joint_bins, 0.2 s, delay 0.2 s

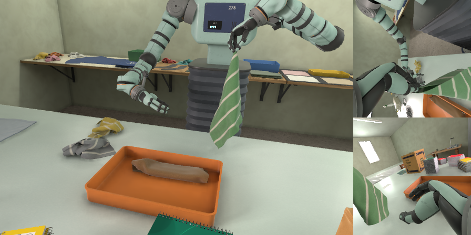R joints 18 26 -11 71 119 -73 8, 460 -164 173, -27 86 -44, 95 30 0, 40, tips 13 13 105, 18 66 106, 3 66 106. L joints 51 47 -34 118 115 -90 -33, 403 72 397, 44 -17 -88, 47 88 6, 0, tips 12 -37 105, 18 -40 105, 4 -38 105. Torso joints 387. Base. Camera 1283 77 470, -90 -22 -37, -25 97 3

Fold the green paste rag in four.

134 128 126 121 131 122 127 128 128 128 128 128 128 128 128 128 128 135 127 123 125 138 116 113 0 128 128 128 128 128 128 128 128 128 128 128 128 128
